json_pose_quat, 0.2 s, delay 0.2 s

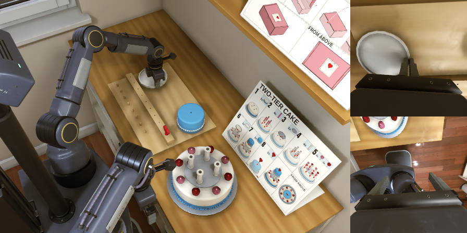R 200 -199 333, 0 0 -100, 0 -100 0, 110. L 543 439 43, 1 0 -100, -13 -99 0, 4. Base. Camera 95 -614 1238, 28 55 -78, 88 -47 -1
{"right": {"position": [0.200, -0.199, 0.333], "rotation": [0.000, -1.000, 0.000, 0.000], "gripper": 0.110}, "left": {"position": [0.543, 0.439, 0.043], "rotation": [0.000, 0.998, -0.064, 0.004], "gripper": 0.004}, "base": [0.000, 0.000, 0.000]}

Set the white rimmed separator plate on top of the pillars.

{"left": {"position": [0.535, 0.407, 0.094], "rotation": [-0.002, 0.992, -0.123, 0.005], "gripper": 0.000}}
